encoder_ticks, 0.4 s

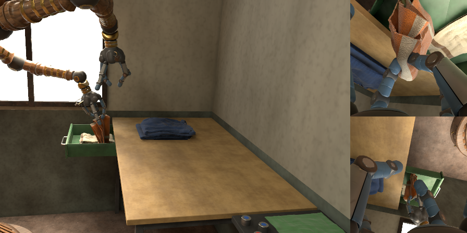R joints 78 107 -96 126 95 -69 -62, 563 -388 1199, 14 1 -99, -34 94 -4, 35, tips 0 -27 179, 144 0 160, 0 27 179, -145 0 159. L joints 32 58 -96 91 46 -64 30, 751 -1 901, 34 -23 -91, -75 52 -41, 4, tips 0 6 178, 116 0 177, 10 -18 179, -115 0 177. Torso joints 474. Base. Camera -447 -1671 1484, 73 63 -26, 67 -74 7
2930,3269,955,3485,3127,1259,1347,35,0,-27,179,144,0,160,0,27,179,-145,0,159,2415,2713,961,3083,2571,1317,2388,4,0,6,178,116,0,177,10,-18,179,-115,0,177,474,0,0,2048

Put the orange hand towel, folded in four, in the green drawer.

2930,3269,955,3485,3127,1259,1347,35,0,-28,179,147,0,156,0,27,179,-146,0,158,2457,2686,938,3111,2525,1348,2392,0,0,-7,170,115,0,177,0,3,167,-115,0,177,474,0,0,2048
